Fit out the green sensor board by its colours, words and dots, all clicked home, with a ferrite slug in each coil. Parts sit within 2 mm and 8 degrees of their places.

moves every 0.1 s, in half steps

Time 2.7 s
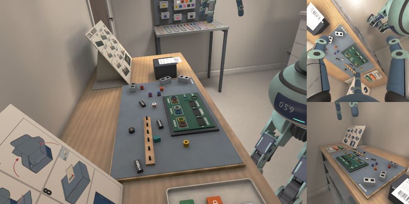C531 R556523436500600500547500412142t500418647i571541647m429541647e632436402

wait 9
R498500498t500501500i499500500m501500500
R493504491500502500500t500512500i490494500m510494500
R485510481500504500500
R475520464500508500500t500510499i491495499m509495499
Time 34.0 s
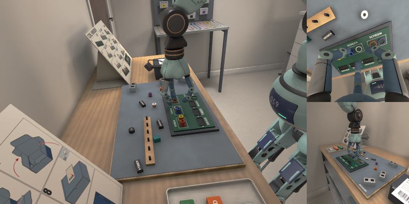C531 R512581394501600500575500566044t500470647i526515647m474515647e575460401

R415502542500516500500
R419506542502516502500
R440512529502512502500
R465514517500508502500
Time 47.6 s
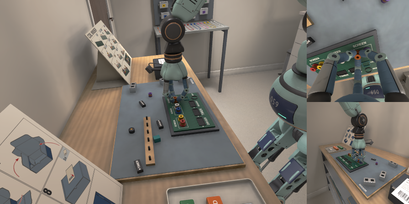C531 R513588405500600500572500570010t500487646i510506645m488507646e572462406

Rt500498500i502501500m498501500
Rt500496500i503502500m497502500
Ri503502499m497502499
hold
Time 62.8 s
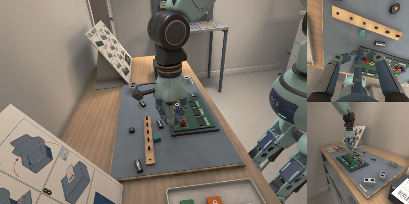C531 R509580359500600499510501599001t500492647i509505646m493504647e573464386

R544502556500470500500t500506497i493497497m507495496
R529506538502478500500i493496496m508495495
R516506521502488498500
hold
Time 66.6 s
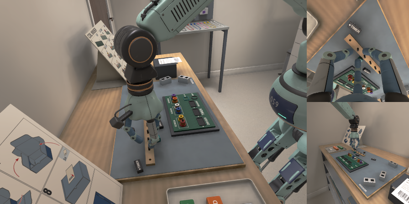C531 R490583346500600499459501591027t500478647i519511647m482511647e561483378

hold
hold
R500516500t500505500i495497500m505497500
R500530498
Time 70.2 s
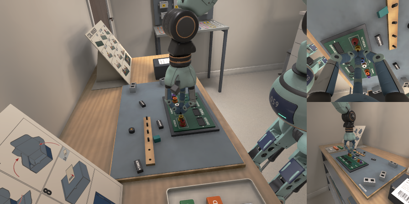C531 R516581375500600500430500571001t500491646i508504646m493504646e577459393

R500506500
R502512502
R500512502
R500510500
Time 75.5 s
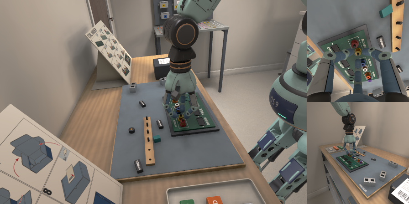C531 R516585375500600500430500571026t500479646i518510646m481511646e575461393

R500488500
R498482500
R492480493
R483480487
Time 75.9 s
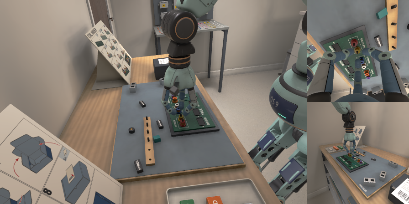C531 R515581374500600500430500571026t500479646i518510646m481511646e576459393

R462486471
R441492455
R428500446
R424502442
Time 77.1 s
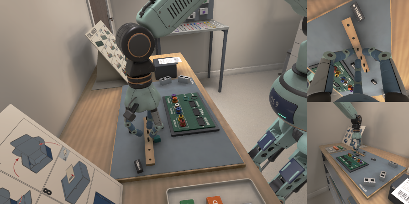C531 R489584355500600500430500571026t500479646i518510646m481511646e561481382

R500516500t500504500i497498500m503498500
R500530498i496498500
R500530498
R500522498t500504500i496498500m503498500
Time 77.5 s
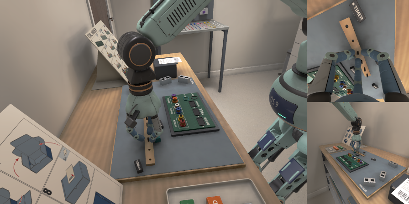C531 R489589354500600500430501571019t500483646i515509646m484509646e560483382

R500514500i496498500m503498500
R500506500t500504500i496498500m503498500
Rt500504500i496498500m503498500
Rt500504500i496497500m503498500
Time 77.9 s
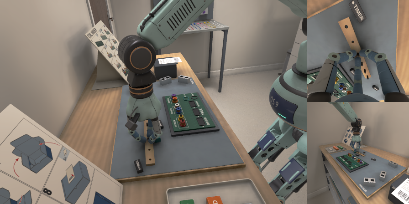C531 R489590354500600500430500571010t500488646i510506647m487507646e559484381

R500500500t500504500i496497500m503498500
Rt500504500i496497500m504498500
Rt500504500i496498500m504498500
Rt500500501i499500500m502499500
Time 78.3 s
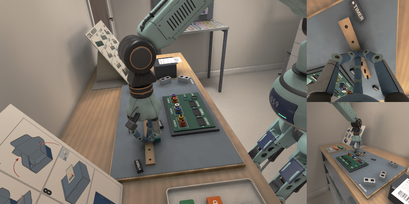C531 R489590354500600500430500571003t500492647i507504647m490506647e559484381

Rt500502499i495498497m503498498
Rt500505496i491495494m508495495
Rt500507495i490494493m509495494
R500492500i491495494
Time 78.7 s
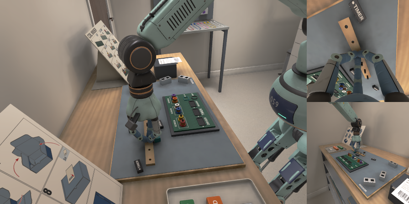C531 R489590354500600500430500571001t500492646i506503646m491505646e559484381

R500484500t500506497i492496495
R502476502
R506470506500498500500
R520466526500488500500
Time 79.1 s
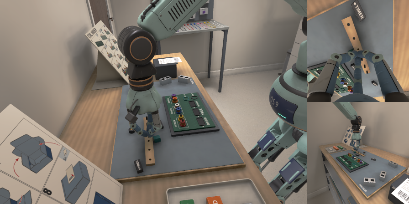C531 R490584356500600500429500570001t500492646i506503646m491505646e561481382

R536466547500474500500
R549478562500456500500
R557488571502438498500
R558494575502428498500
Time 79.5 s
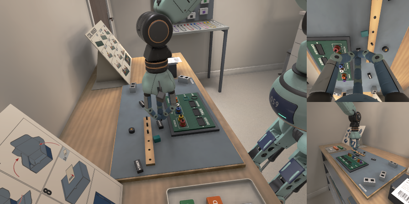C531 R500580367500600500411500545001t500492646i506503646m491505646e568469389

R559498573500424500500
R555500568500426500500
R549502564502430498500
R536504547502446498500
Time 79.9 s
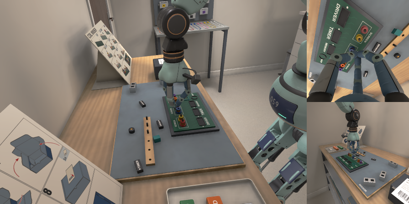C531 R512580383500600499400500491001t500492646i506503646m491505646e576460397

R522506528500466498500
R511504513500484500500
R504502504
hold
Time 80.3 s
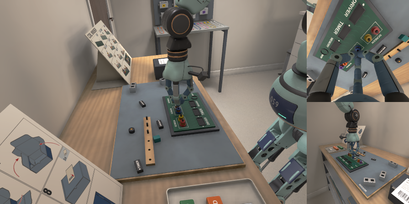C531 R515581387500600499403500476001t500492646i506503646m491505646e577458398

hold
R500506498
R500512498500498498500i492497496m508494495
R500514500
R500512500500500500500
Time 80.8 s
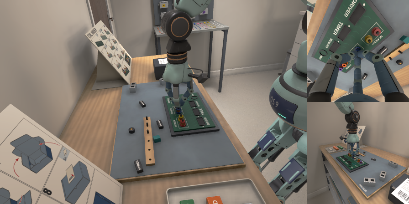C531 R515583386501600499403501475001t500492646i506503646m491505646e576459398

hold
hold
hold
R500504500t500503499i496498498m504497498
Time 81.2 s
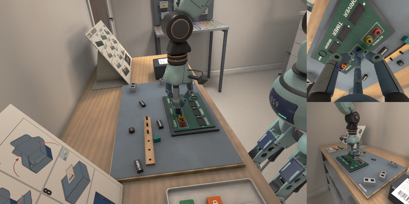C531 R515584386500600499403500475001t500492646i506503646m491505646e575459398

R500510500t500501500i499500500m501500500
Rt500498500i502501500m498501500
Rt500496500i504502500m497502500
Rt500489500i512507500m491505500
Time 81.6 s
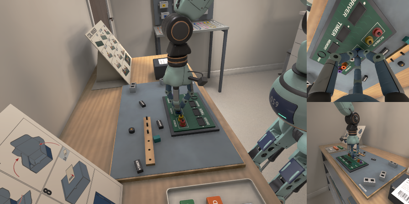C531 R515585386501600499403500475007t500489646i509505646m488506646e575460398

Rt500489500m491506500
R500498500m495504500
R500494500t500497500
R500486500
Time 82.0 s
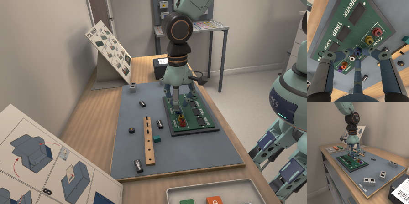C531 R515584386501600499403500475026t500479646i518510646m482511646e575460398

R498480498
R491482491502502500500
R477490480502504500500
R459496465500508500500
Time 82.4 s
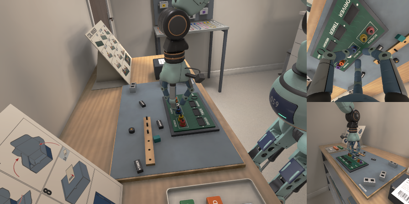C531 R512581383500600500403501477027t500479646i519510646m482511646e575460397

R442498451500512500500
R432500441500512500500
R431502438500512500500
R433504439498512502500
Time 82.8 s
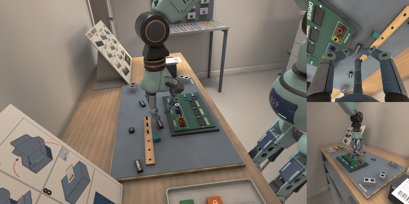C531 R497581371501600501401501486027t500479646i519510646m482511646e567469391

R438506445498512502500
R457512463500510500500
R475516480
R489512491500502502500
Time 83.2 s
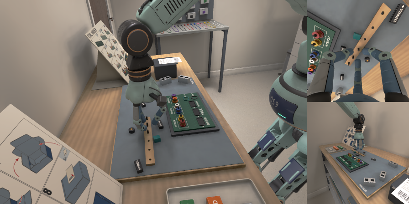C531 R489584363501600500400501492027t500479646i519510646m482511646e561479386

hold
hold
hold
R500514500t500504500i496498500m503498500
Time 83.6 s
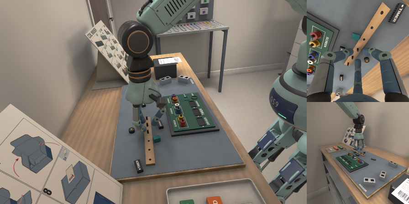C531 R488584363500600500400500492027t500479646i519510646m482511646e561479386

R502528500
R502530500t500504500i496498500m503498500
R500522500t500504500i496498500m504498500
R500514500t500504500i496498500m503498500
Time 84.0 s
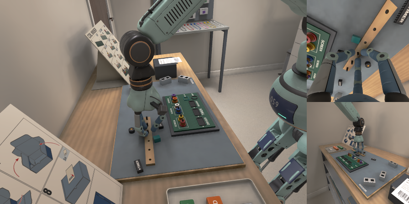C531 R489590363501600500400501492016t500484646i514508646m486509646e559482386

Rt500504500i496498500m504498500
Rt500504500i496498500m504498500
R500500500t500504500i496498500m504498500
Rt500504500i496498500m504498500
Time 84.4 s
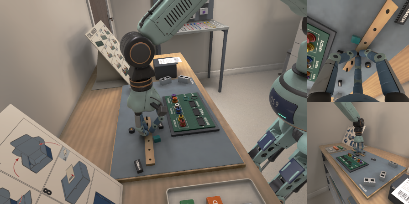C531 R489590363500600500400500492007t500489646i510506647m490506646e559482386

Rt500504500i496497500m504497500
Rt500504500i496497500m504497500
Rt500501500i498499499m502499499
Rt500504498i494497496m506497496
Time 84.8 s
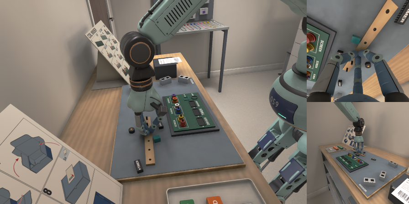C531 R489590363500600500400500492003t500491647i508505647m491505647e559482386

Rt500507495i490494493m510494493
R500500500498500500500i490495494m509495494
R500492500t500506496
R500484500
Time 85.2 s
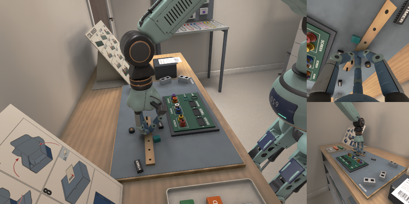C531 R489589363500600499400500492001t500492646i507504646m492505646e559482386

R500476500
R506470504
R520468524500502500500
R537468543500504500500
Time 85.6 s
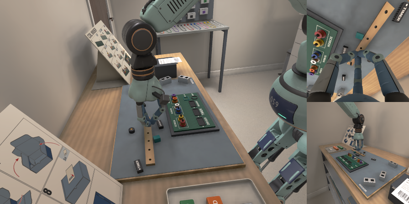C531 R492583367500600499400500493001t500492646i507504646m492505646e562477388

R550476558500508498500
R555488564500510498500
R557494569500512500500
R559496569500514500500
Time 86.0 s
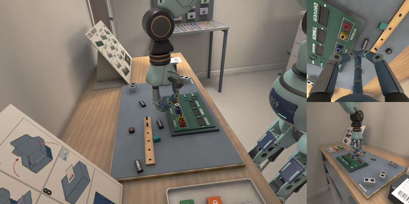C531 R502580379500600499400500500001t500492646i507504646m492505646e570465395

R557500567502512498500
R550502558502510498500
R535504543500508500500
R522506528500506500500
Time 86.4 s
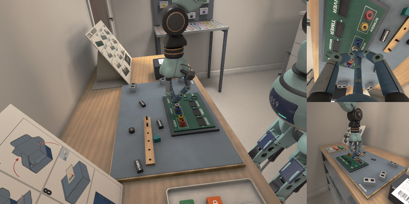C531 R513580391500600499400500508001t500492646i507504646m492505646e576458400

R511506513
R504502502
hold
hold
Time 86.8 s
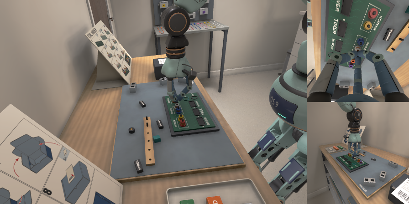C531 R515581393500600499400500509001t500492646i507504646m492505646e577458401

R500506500
R500512500
R500514500
R500512500
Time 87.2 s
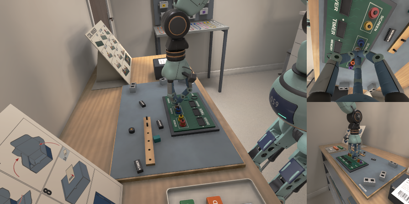C531 R515583393500600499400500509001t500492646i507504646m492505646e576459401

hold
hold
hold
R500504500t500503499i495498498m504497498
R500510500500502498500t500501500i499500500m501500500
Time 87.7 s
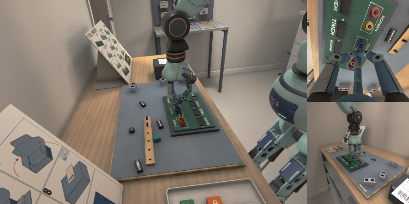C531 R515584393500600499400500510002t500491646i508504647m492505646e575459401

Rt500498500i502501500m498501500
R500502500500500500500t500496500i504502500m497502500
Rt500489499i510506499m491505499
Rt500489500i510506500m491505500
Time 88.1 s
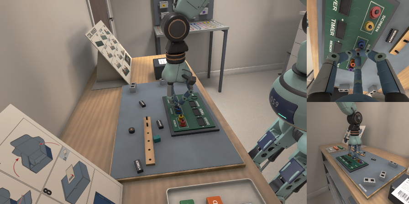C531 R515585393501600500400501510015t500484646i513507646m487508646e575460401

R500498500
R500494500t500497501
R500486500i501501500
R498480500
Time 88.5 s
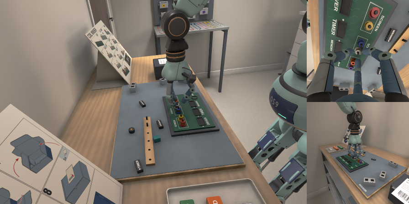C531 R515583393501600499400501510027t500479646i519511647m482511646e575459401

R490482493500498500500
R479490482500496500500
R458496467500492500500
R441498453500490500500
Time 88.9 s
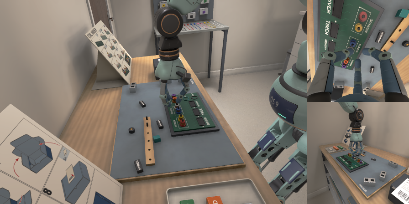C531 R508580388501600500400501506027t500479647i519511646m481511646e574461399

R434500447500488500500
R428502444500488500500
R430504446500488500500
R438506451500488502500
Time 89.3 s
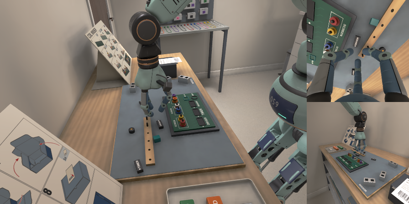C531 R493581376502600500400502496027t500479647i519511646m481511646e565471393

R457512465500490502500
R475518480
R490512493
hold
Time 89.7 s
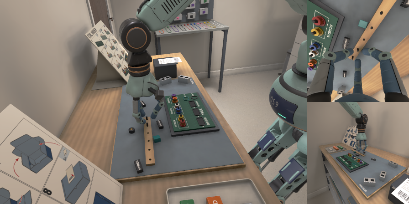C531 R488584372501600500400501493027t500479647i519511646m481511646e561478391

R500500500
R500500500500498500500
hold
hold
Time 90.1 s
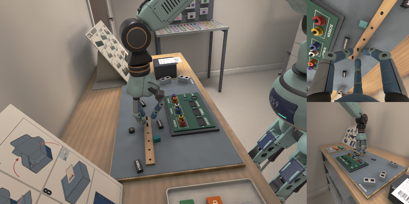C531 R488584372501600500400501492027t500479647i519511646m481511646e561478391

R500516500t500505500i496498500m504498500
R500530500
R500530500t500505500i496498500m504498500
R500520500t500505500i496497500m504498500
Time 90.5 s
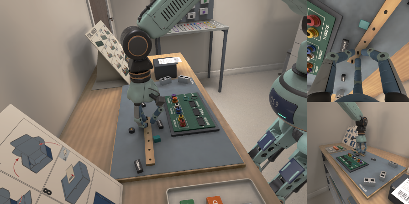C531 R488589372501600500400501492018t500484647i515509646m485509646e559480390

R500512500t500505500i496497500m504498500
R500506500t500505500i496497500m504497500
Rt500505500i496498500m504497500
R500502500t500505500i495498500m504497500
